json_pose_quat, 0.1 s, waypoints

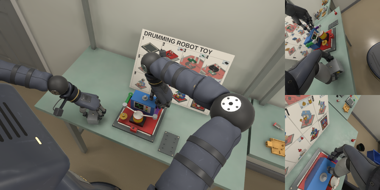R 535 -106 917, -2 31 -95, 0 -95 -31, 27, tips 15 26 125, 24 68 125, 6 68 125, -10 40 66, -22 39 60. L 394 135 831, 0 1 -100, -40 92 1, 38, tips 15 -21 124, 24 -73 126, 7 -74 125, -10 -41 56, -22 -41 51. Base. Camera 65 -207 1591, 56 20 -80, 40 -92 5
{"right": {"position": [0.535, -0.106, 0.917], "rotation": [0.156, -0.988, -0.002, 0.010], "gripper": 0.027, "thumb": [0.015, 0.026, 0.125], "index": [0.024, 0.068, 0.125], "middle": [0.006, 0.068, 0.125], "ring": [-0.010, 0.040, 0.066], "little": [-0.022, 0.039, 0.060]}, "left": {"position": [0.394, 0.135, 0.831], "rotation": [0.000, 0.205, -0.979, -0.007], "gripper": 0.038, "thumb": [0.015, -0.021, 0.124], "index": [0.024, -0.073, 0.126], "middle": [0.007, -0.074, 0.125], "ring": [-0.010, -0.041, 0.056], "little": [-0.022, -0.041, 0.051]}, "base": [0.000, 0.000, 0.000]}

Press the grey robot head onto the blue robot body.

{"right": {"position": [0.534, -0.110, 0.915], "rotation": [0.153, -0.988, 0.000, 0.014], "gripper": 0.033, "index": [0.025, 0.079, 0.127], "ring": [-0.010, 0.041, 0.065], "little": [-0.021, 0.039, 0.060]}, "left": {"position": [0.394, 0.135, 0.830], "gripper": 0.024, "thumb": [0.018, -0.050, 0.116], "index": [0.022, -0.057, 0.122], "middle": [0.006, -0.061, 0.121], "ring": [-0.010, -0.042, 0.056], "little": [-0.021, -0.041, 0.051]}, "base": [0.000, 0.000, 0.001]}
